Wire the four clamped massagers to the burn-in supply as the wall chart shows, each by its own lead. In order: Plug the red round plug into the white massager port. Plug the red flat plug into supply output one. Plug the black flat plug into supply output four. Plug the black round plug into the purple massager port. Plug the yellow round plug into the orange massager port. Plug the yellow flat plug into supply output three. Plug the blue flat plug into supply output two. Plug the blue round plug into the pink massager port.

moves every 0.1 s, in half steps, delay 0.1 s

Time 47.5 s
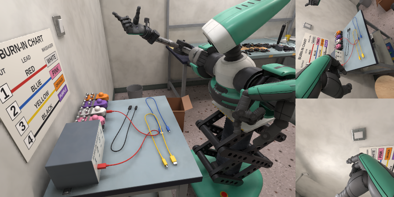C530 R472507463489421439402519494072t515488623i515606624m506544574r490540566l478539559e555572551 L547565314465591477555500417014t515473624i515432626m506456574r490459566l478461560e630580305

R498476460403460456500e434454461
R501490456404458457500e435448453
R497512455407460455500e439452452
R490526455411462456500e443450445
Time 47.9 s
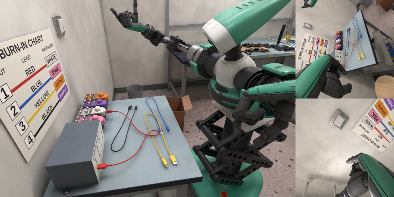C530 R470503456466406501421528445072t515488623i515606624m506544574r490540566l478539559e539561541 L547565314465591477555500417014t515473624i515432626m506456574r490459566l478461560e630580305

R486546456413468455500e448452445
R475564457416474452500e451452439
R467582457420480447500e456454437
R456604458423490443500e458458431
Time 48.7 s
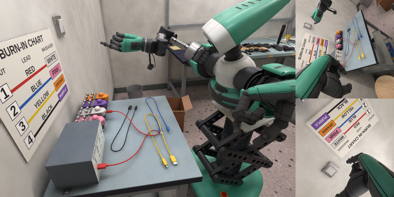C530 R454545442423491563437496422072t515488623i515606624m506544574r490540566l478539559e521544514 L547565314465591477555500417014t515473624i515432626m506456574r490459566l478461560e630580306

R478632483447534448500e478480427
R491620487451540456500e482484430
R503606490455544463500e485486431
R513594491461546471500e490488436
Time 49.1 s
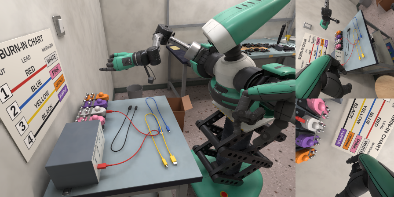C530 R452569440443532575419494441072t515488623i515606624m506544574r490540566l478539559e518541502 L547565314465591477555500417014t515473624i515432626m506456574r490459566l478461560e630580305

R519582493465546477500e493490439
R521568492470546481500e496492444
R523556492475544486500e497494447
R526546491478542489500e499496449
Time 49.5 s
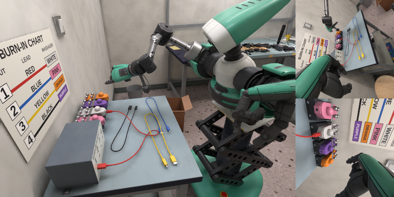C530 R458588439478559578403498475072t515488623i515606624m506544574r490540566l478539559e516539487 L547565314465591477555500417014t515473624i515432626m506456574r490459566l478461560e630580306

R526538491481540492500e499498454
R524530490485536495500e501498461
R522526490488530498500e501500469
R519520491490526499500e502498471
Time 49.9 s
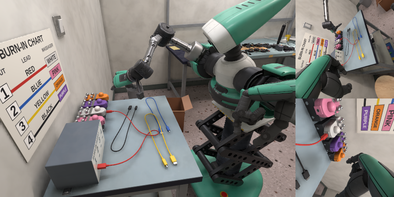C530 R464595437500568574400499500072t515488623i515606624m506544574r490540566l478539559e516539479 L547565314465591477555500417014t515473624i515432626m506456574r490459566l478461560e630580305

R517514493492522500500e501500475
R514510496494518500500e501500482
R509508497496512499500e500502485
R505502497498508499500
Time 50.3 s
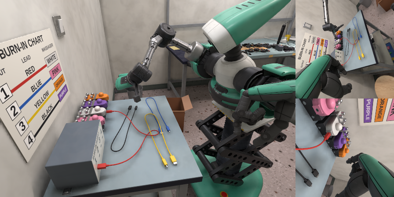C530 R467598435509571570401499513072t515488623i515606624m506544574r490540566l478539559e517538475 L547565314465591477555500417014t515473624i515432626m506456574r490459566l478461560e630580305

R502500499
hold
hold
R500514500t500504501i500496501
R500530500t500510502i500491502
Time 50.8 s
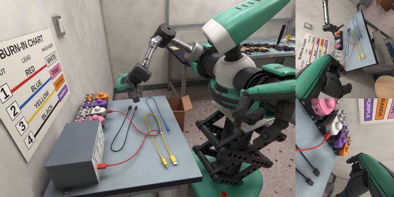C530 R467598435510571570401500515072t515488623i515605624m506544574r490540566l478539559e517539475 L547565314465591477555500417014t515473624i515432626m506456574r490459566l478461560e630580305

R500548500t500511501i500489501
R500556500t500513500i500487500
R500552500t500510500i500489500
R501540502t500511500i500488500e493514494
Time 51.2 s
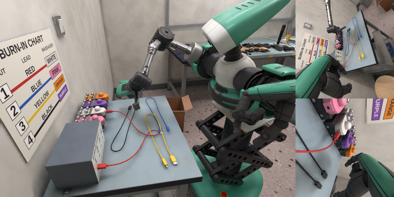C530 R467609435510571570401500515047t515504625i515588625m506544574r490540566l478539559e514544474 L547565314465591477555500417014t515473624i515432626m506456574r490459566l478461560e630580305

R501522502t500512500i500488500e499502496
Rt500511500i500488500e500500500
Rt500510500i500488500
Rt500509500i500495500
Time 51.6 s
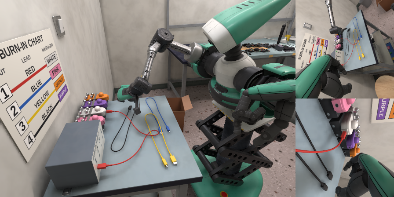C530 R467612435510571570401500515026t515517625i515573626m506544574r490540566l478539559e514545473 L547565314465591477555500417014t515473624i515432626m506456574r490459566l478461560e630580306

R498498499t500508500i500495500
Rt500505499i500491499m500500499r500500499
Rt500501500i500498500m499500500r499500500
R502506501t500505499i500496499m499500500r499500500
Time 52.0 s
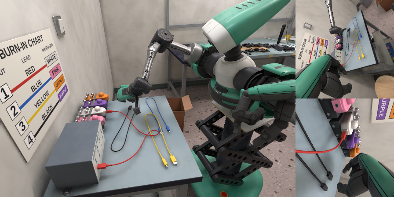C530 R467612435510571570401500515015t515525624i515566625m506544574r490540566l478539559e514545473 L547565314465591477555500417014t515473624i515432626m506456574r490459566l478461560e630580305

R501520502t500501500i500503500m500500501r500500501
R501536502
R499546502
R500546500t500499500
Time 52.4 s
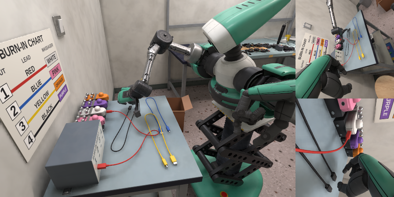C530 R467618435510571570401500515015t515526624i516568625m506544575r490540566l478539559e512548473 L547565314465591477555500417014t515473624i515432626m506456574r490459566l478461560e630580306

R500536500500502500500
R502522501e497508491
R502510501i499500500
hold
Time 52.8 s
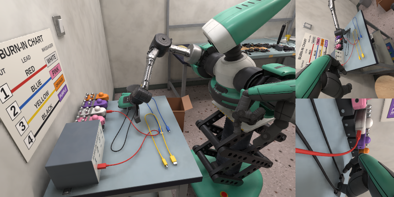C530 R467622435510571570401499516015t514526624i515568625m506544575r490540567l478539559e512550471 L547565314465591477555500417014t515473624i515432626m506456574r490459566l478461560e630580306

hold
Rt501499501
Rt501501501i500498501
Rt501504500i500496500
Rt501505500i501495500
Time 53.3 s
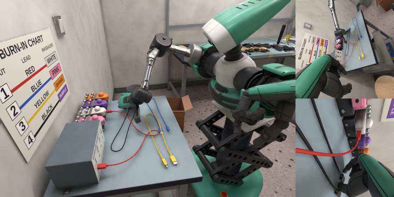C530 R467623435510571570401499516014t514527625i514568626m506544575r490540567l478539559e512550471 L547565314465591477555500417014t515473624i515432626m506456574r490459566l478461560e630580306

Rt501506500i501493500
R501504502501500498500t501505500
Rt501505500i501492500
Rt501505500i502490499
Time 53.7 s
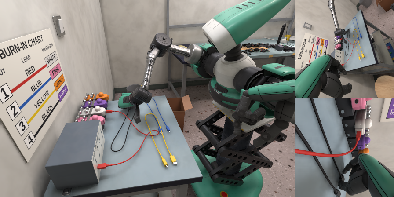C530 R467622435510571570401499515008t514532625i515566627m506544575r490540567l478539559e512550471 L547565314465591477555500417014t515473624i515432626m506456574r490459566l478461560e630580306

Rt501505500i502489499
R503506503t500505500i502488499
Rt500503499i501491498r500500499
Rt501507497i502487495m500500498r500500498l501500499
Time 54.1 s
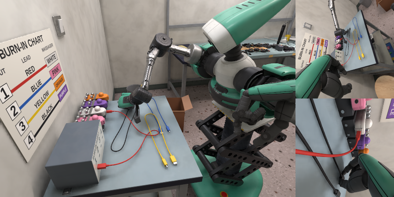C530 R467622435510571570401499515003t515535625i515563628m506544575r490540567l478539559e512550471 L547565314465591477555500417014t515473624i515432626m506456574r490459566l478461560e630580305

Rt502512495i503484494m500500497r500500497l501501497
Rt502514495m500500497r500500497
Ri503482494m500500497r500500497l501500497
Rm500500497r500500497l501500498
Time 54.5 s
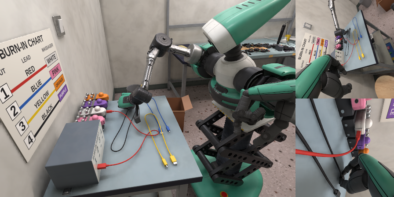C530 R467622435510571570401499515002t515537624i515562627m506544572r490540563l479540557e512550471 L547565314465591477555500417014t515473624i515432626m506456574r490459566l478461560e630580305

R503504503t501512497m500500497r500500497l500500498
hold
Rm500500497r500500497l500500498
R504502501
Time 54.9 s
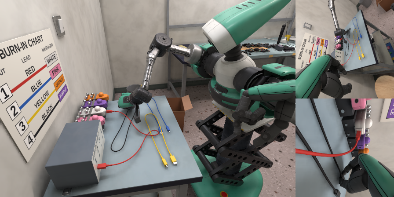C530 R467622435510571570401499515002t515536625i515562627m506544569r490540560l479540554e512550471 L547565314465591477555500417014t515473624i515432626m506456574r490459566l478461560e630580305

R504490501501498498500m500500497r500501497l500501498
R502476501501496498500
R500450500500492500500t502511496i503485495m500500497l500501499
R501430496500490500500t502508497i502489497m500501498r499502499l500501499
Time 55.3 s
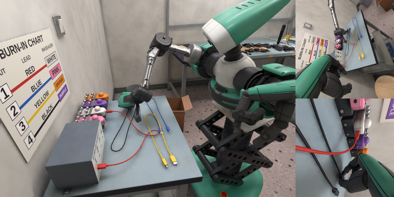C530 R467619435509570570401500514002t515535625i515561627m507544565r490541557l478541552e513547473 L547565314465591477555500417014t515473624i515432626m506456574r490459566l478461560e630580305

R504418487500480500500t501507498i501491498m500500499r499502500l500501500e521452521
R506420473500470500500t501509498m500500502r500501501l501500501e524450516
R506442454500458500500r500500502l501499502e520462508
R505470441500452500500m500500502e512478502
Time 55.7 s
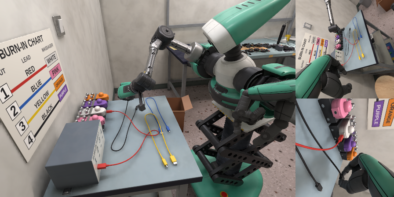C530 R467606433500571571400500501003t515534625i515561627m507544564r490542557l478541552e516540475 L547565314465591477555500417014t515473624i515432626m506456574r490459566l478461560e630580305

R506492433500448500500i501490497e503494503
R506496433500446500500t501511497i502489497e493510510
R508502433500446500500t501512496i502488496m500500499r500500499l500500499
R505500435498446499500t501513496i502487496m500500498l500501499
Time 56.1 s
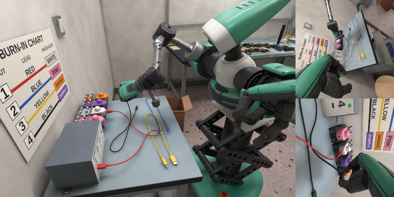C530 R467602420476570567406500466003t515534625i515561627m507544566r490542559l479541553e517538476 L547565314465591477555500417014t515473624i515432626m506456574r490459566l478461560e630580306

R505500435498446499500t502514495i502486495r500501498l500501498
R505500435498446499500i503484495m500500498
R505500435498446501500
R505500437498444501500i502485495r500500499e497504516
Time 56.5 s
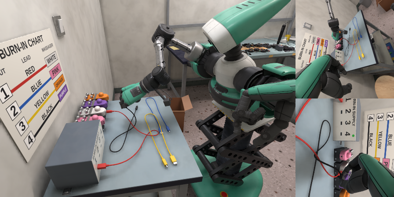C530 R467602404451570551428501430003t515535625i516560627m507544564r490543557l478542551e516540478 L547565314465591477555500417014t515473624i515432626m506456574r490459566l478461560e630580306

R503500436500444500500m500501499e497504516
R503500436500446500500e495510511
R503500436498446499500e492514512
R500502437498446499500e490518512
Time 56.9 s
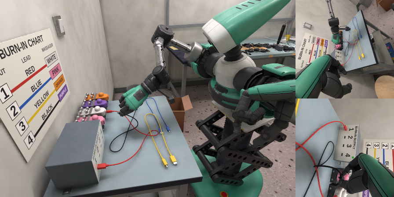C530 R468602390435570530459501409003t515534625i515560627m507545563r490543556l478542551e515542480 L547565314465591477555500417014t515473624i515432626m506456574r490459566l478461560e630580305

R497500441498446499500e491516508
R495502442498448499500e491518502
R481508452498454499500e490520497
R469514465498462499500
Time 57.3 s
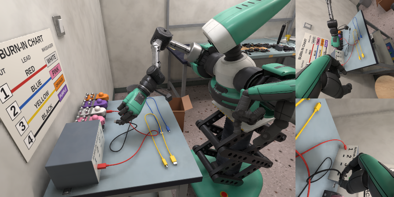C530 R467602378429570507491501400003t515534625i515560627m507545563r490543556l478542551e514544480 L547565314465591477555500417014t515473624i515432626m506456574r490459566l478461560e630580305

R463514483498474499500
R466512494498484499500
R479508500498492499500
hold
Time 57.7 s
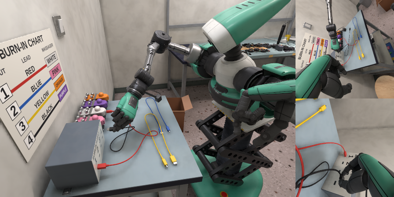C530 R460605373430571492512501401003t515534625i515560627m507545563r490543556l478542551e512548479 L547565314465591477555500417014t515473624i515432626m506456574r490459566l478461560e630580306

Rt502511497i502489497
Rt502508498i501492498m500499501r500500501
Rm500499502r500500502l501500501
R498510499t501509498m500499503r500499502l501499502
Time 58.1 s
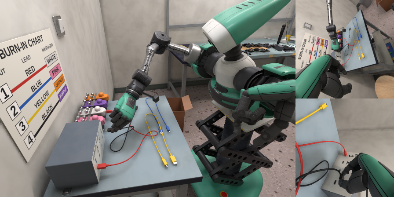C530 R460605373430571491512500401004t516534625i515561627m507545563r490543557l478542551e512548480 L547565314465591477555500417014t515473624i515432626m506456574r490459566l478461560e630580306

R498530499501500502500
R494542498
R486540498501500504500
R482528499
